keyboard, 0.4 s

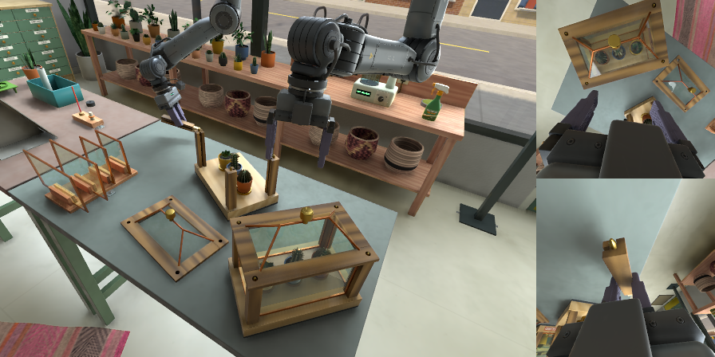R -306 538 1024, 38 92 -8, 20 0 98, 23. L 78 310 478, -3 99 -16, -99 0 17, 94. Base. Camera 607, 5 61 79, 100 -8 0

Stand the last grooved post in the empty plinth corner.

R> d43 r17 s27 i2 q8 j14 x23
